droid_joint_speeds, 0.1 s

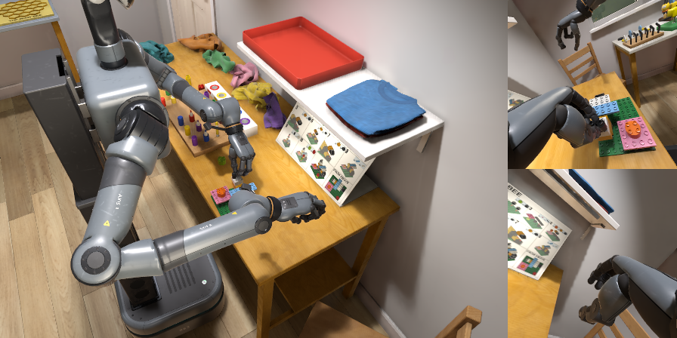R joints -50 53 32 129 -139 25 -154, 419 -413 217, 47 -6 -88, 87 -15 47, 44, tips 17 16 124, 26 77 125, 6 77 125, -13 40 67. L joints 28 37 -64 124 48 -56 9, 343 -83 112, -21 -12 -97, -31 95 -6, 6, tips 17 -36 123, 25 -59 124, 6 -59 124, -14 -43 56. Torso joints 691. Base. Camera 20 -904 1045, 29 63 -72, 91 -42 1

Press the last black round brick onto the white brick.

[0.00, 0.00, 0.00, 0.01, -0.01, 0.01, 0.00, 0.53, 0.000, 0.000, 0.000, 0.000, 0.000, 0.000, 0.000, 0.000, 0.000, 0.000, 0.000, 0.000, 0.00, 0.04, 0.03, 0.00, 0.05, 0.01, -0.04, 1.00, 0.000, 0.000, 0.000, 0.000, 0.000, 0.000, 0.000, 0.000, 0.000, 0.000, 0.000, 0.000, 0.000, 0.000, 0.000, 0.00]
